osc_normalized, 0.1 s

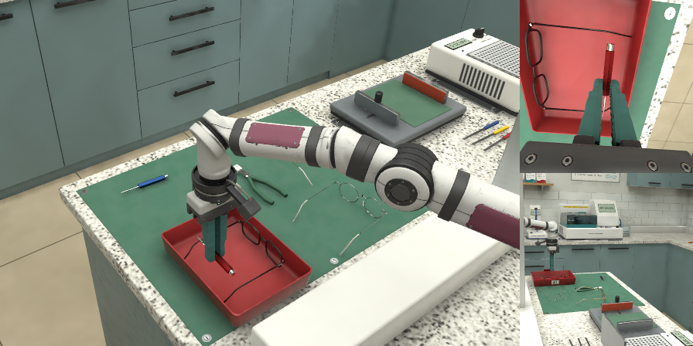R 520 253 67, 0 0 -100, 0 100 0, 9. Camera -46 642 771, 60 -51 -61, -62 -78 4

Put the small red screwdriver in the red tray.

[0.000, 0.002, -0.051, 0.000, 0.000, 0.000, 0.99]
